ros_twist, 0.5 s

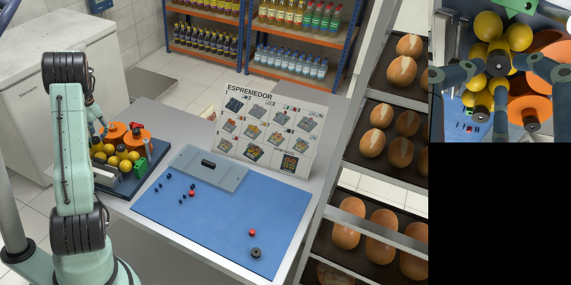R 352 365 166, 0 0 -100, 100 -10 0, 38, tips 0 -27 145, 26 10 146, -21 14 145. Base. Camera -308 -531 1022, 65 37 -66, 50 -87 1

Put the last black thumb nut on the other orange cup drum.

twist: {linear: {x: 0.049, y: -0.187, z: 0.071}, angular: {x: 0.00, y: 0.00, z: 0.02}}
gripper: {position: 0.048}
thumb: {thumb_x: 0.000, thumb_y: -0.004, thumb_z: 0.002}
index: {index_x: 0.000, index_y: 0.007, index_z: 0.002}
middle: {middle_x: -0.005, middle_y: 0.000, middle_z: 0.002}
cmd_vel: {linear: {x: 0.000, y: 0.000}, angular: {z: 0.000}}
